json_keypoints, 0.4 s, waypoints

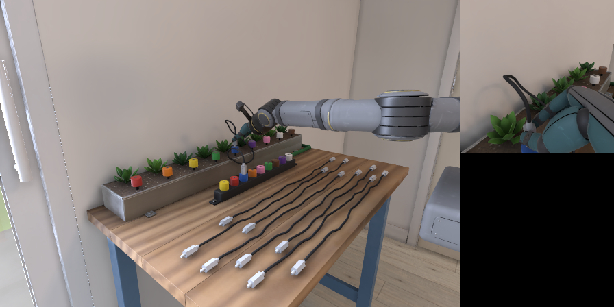R 726 98 122, 71 24 -66, 34 -94 3, 1, tips 15 30 103, 13 50 106, 6 38 52. Base. Camera 128 773 354, 65 -70 -30, -73 -68 -1
{"arm": {"points": [641.3, 69.9, 201.8, 722.9, 108.2, 121.9, 730.0, 88.4, 122.5], "thumb": [15.5, 30.4, 103.5], "index": [13.4, 49.9, 105.8], "middle": [5.7, 38.2, 52.4]}, "base": [0.0, 0.0, 0.000]}

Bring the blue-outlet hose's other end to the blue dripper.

{"arm": {"points": [640.8, 74.5, 190.9, 721.8, 112.4, 110.4, 728.7, 93.6, 110.9], "thumb": [16.9, 62.2, 85.6], "index": [20.1, 16.6, 85.7], "middle": [5.7, 38.3, 52.4]}}
